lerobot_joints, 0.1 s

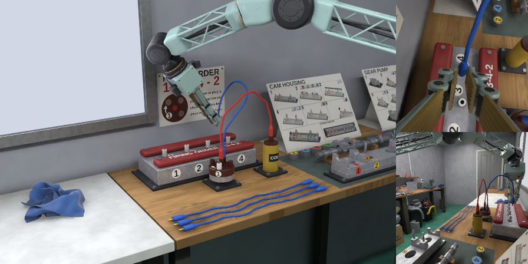R joints 52 69 43 -27 93 134, 489 -849 188, -59 1 -81, 3 100 -1, 14. Torso joints 221. Camera 1348 615 653, -46 -84 -29, -87 48 -3
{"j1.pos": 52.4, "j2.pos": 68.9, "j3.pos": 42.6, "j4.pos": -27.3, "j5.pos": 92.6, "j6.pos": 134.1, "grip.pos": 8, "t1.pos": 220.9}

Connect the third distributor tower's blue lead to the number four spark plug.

{"j1.pos": 53.1, "j2.pos": 70.3, "j3.pos": 43.7, "j4.pos": -29.5, "j5.pos": 94.9, "j6.pos": 136.5, "grip.pos": 0, "t1.pos": 220.8}
